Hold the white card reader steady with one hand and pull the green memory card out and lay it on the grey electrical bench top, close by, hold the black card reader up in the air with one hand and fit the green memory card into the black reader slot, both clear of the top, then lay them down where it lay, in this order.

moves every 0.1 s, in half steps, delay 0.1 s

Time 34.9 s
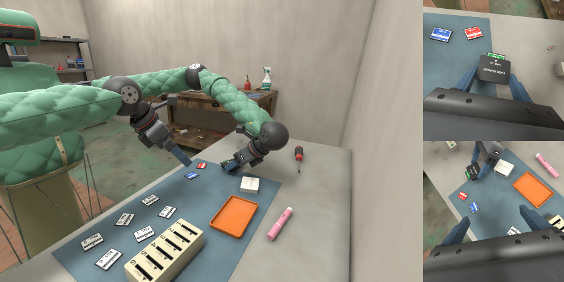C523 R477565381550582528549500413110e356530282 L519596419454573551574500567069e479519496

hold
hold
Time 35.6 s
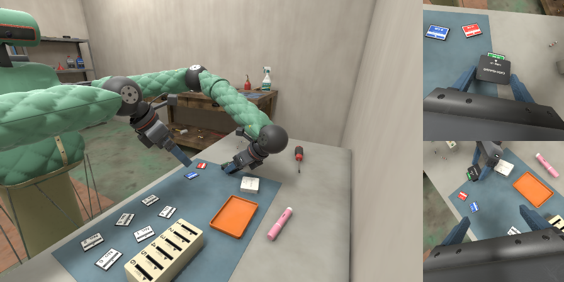C523 R477565381550582528549500413110e356530282 L519597419455573551575500566086e479521496

L499486498498500496500
L505468491493500492500
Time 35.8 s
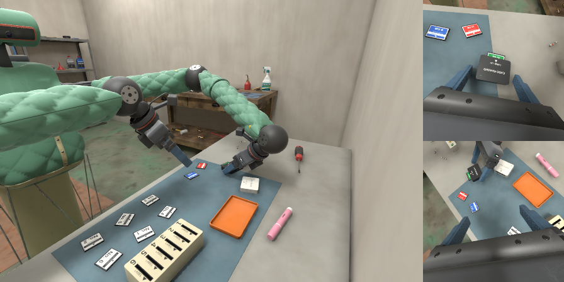C523 R477566381550582528549500413110e356530282 L519597419455573551575500566090e479521496

L509446485487500488500
R496496500 L514428481483500485500
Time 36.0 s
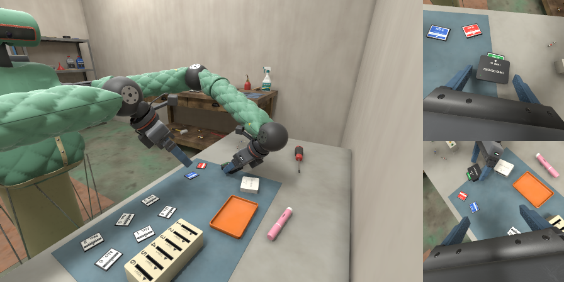C523 R477566381550582528549500413110e356530282 L520595419457575550575499566090e479519497

L515420479481500484520e494468500
L513430480482500483500
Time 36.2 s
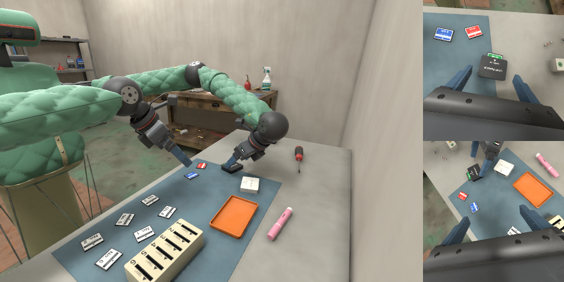C523 R477566381550582528549500413110e356530282 L521591417459578547575500566090e478516499

L510442483486500486500
L508456488490500491500
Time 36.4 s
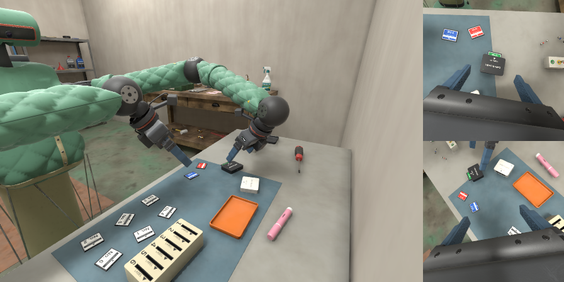C523 R477565381550582528549500413110e356530281 L523581415465585540575500566107e477511501

L504470494493500494500
L499484498
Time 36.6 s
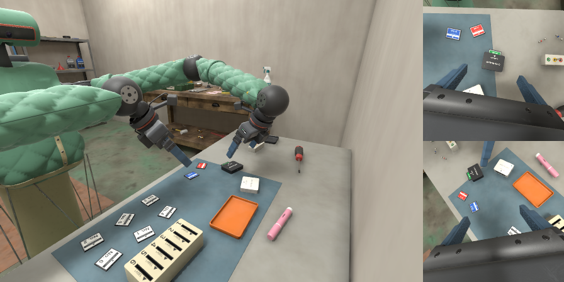C523 R477566381550582528549500413110e356530281 L524576413468587536575500566110e477509502

hold
hold
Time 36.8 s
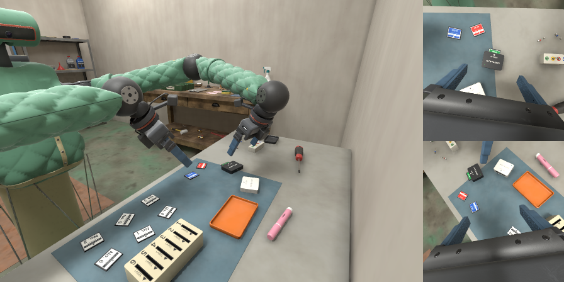C523 R477566381550582528549500413110e356530282 L525575413469588535575500566110e477509503

hold
hold
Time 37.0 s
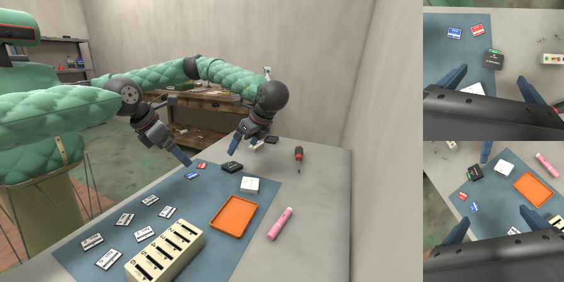C523 R477566381550582528549500413110e356530282 L525575413469588535575500566110e477509503

hold
hold
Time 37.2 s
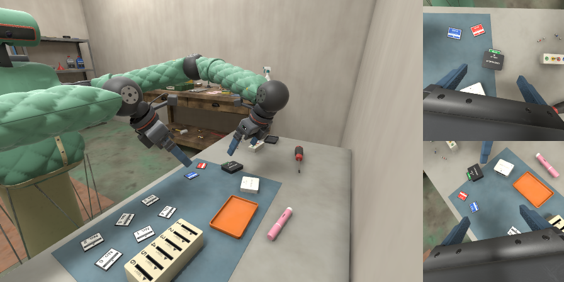C523 R477566381550582528549500413110e356530282 L525575413469588535575499566110e477509503

L497496499
hold
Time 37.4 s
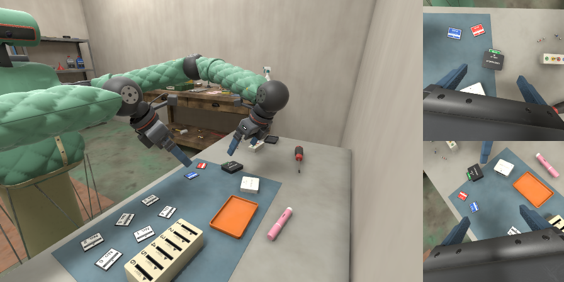C523 R477566381550582528549500413110e356530282 L525575413469588535575500566110e477509503

hold
hold
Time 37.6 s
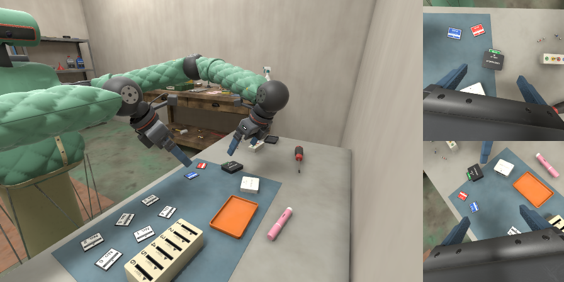C523 R477566381550582528549500413110e356530282 L525575413469588535575500566110e477509503

done
